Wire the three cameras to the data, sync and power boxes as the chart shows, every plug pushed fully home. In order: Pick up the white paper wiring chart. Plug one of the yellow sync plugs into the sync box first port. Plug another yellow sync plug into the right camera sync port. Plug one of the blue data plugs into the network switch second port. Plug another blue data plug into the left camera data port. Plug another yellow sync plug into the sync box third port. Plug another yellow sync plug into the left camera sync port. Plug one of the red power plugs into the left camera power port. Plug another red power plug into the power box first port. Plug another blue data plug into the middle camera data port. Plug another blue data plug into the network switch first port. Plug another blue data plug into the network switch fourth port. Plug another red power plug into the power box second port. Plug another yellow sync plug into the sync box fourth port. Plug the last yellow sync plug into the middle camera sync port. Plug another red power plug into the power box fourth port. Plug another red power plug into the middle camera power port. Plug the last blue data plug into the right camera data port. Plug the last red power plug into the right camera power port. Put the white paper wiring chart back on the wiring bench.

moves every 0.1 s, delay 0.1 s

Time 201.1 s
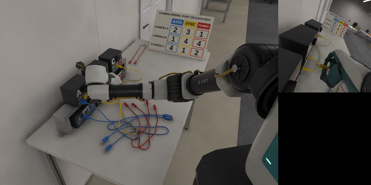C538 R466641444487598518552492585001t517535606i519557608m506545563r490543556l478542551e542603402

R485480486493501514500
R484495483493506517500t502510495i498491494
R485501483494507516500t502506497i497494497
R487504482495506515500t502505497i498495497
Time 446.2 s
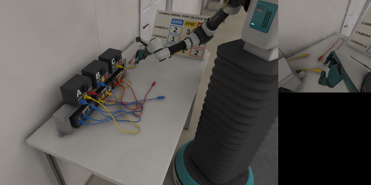C538 R497666552449586498496500600013t517526606i517565608m506543575r490541566l479539560e600619550

R501499500t500503499i501496499m500500499l500500499
Rt500501500i500500499m500500499l500500499
Ri500501500l501500500
R497503499500501500500t500499501i499503501m500500501l500500501
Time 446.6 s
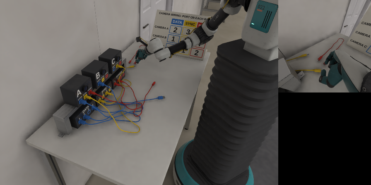C538 R497666552449586498496500600011t517528606i518565607m506543574r490541566l479539559e600619550

R488513498500503500500
R481522497500504500500
R481523496
R487519497
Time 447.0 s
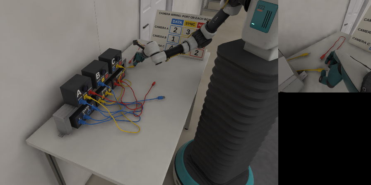C538 R491673552449586500500500600012t517528607i517566608m506543575r490541566l478539560e595623541

R493514499
R498510500
R501506500
R501504499
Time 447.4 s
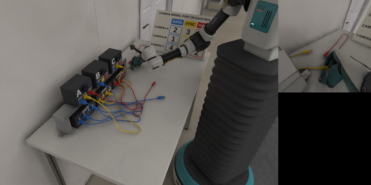C538 R490678552449586500500500600012t517528607i517566608m506543574r490541566l478539560e593625537

R501502499
hold
Rm500501500
hold
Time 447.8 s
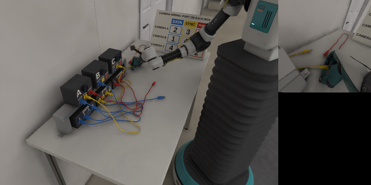C538 R490679552449586500500500600012t517528607i517566608m506543574r490541566l478539560e593625537

hold
Rt500504500i500496500
Rt500505500i501495500
Ri501495500
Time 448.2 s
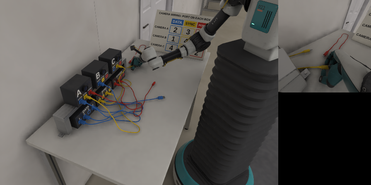C538 R490679552449586500500500600008t517530607i518564608m506543574r490541566l478539560e593625537

Ri501495500
Rt500501500i500495500
Rt500502500i500495500
Ri500499500
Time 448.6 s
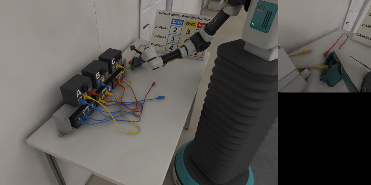C538 R490679552449586500500500600003t517533607i518558609m506543574r490541566l478539560e593625537

Rt500501498i500498498l501500499
Rt501503497i501496497m500500498r500500498l501500497
Rt501505497i501494497m500500497r500500497
Rm500500497l501500497
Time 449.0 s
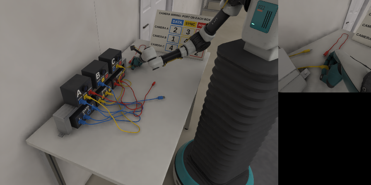C538 R490679552449586500500500600002t518533606i519557607m506543571r491541563l479539557e593625537

Rt500506498i501494498m500500497r500500497l501500497
Rt500505498i501495498m500500497
Rt500506497i501494498m500500497r499500497l500500498
Rm500500497r499500497l500500498
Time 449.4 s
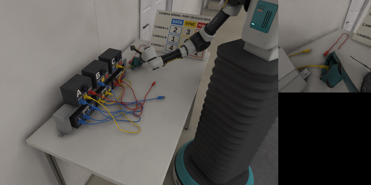C538 R490679552449586500500500600002t518534606i519557607m506543568r490540561l480539555e593625537

Rm500500497l500500498
Rm500500497r500501497l500501498
hold
R504498497500503500500t500508496i501492496m500501498l500501499
R514497491500508500500t500510495i502490495r500501499l500501499
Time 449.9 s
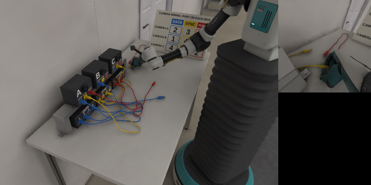C538 R490679552449586500501500600002t518534606i519556608m506544564r490541557l479540552e593625537

R523496485500512500500t500509495i502491495m500501499
R527495482500514500500t500506496i501495497m500501499r500501499l500501499
R527495482500515500500i501494497r500501499
R526497481500517500500t500508496i501493497
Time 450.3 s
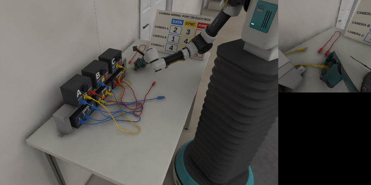C538 R498678547449586508516500599002t518534606i519556607m506545563r490542556l478541551e597628532

R525497479501517500500t500509495i501492496
R524498477501517500500i502491495
R524498477500515500500t501510495i502490495
R525499478500513500500t501511494i502489495r499501500
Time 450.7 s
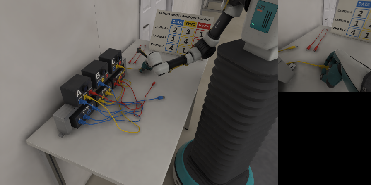C538 R508677539452586520538500592002t518534606i519556607m506545563r490542556l478542551e599631522

R525500479500509500500t500509495i501492496
R525501479500505500500t500508496i501493497
R526501479t500505497i501495498
R527501480
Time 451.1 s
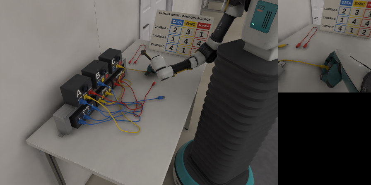C538 R518678531455586525548500588002t518534607i519556608m506545563r490543556l478542551e606634516

R523501483500499500500
R514501490
hold
hold
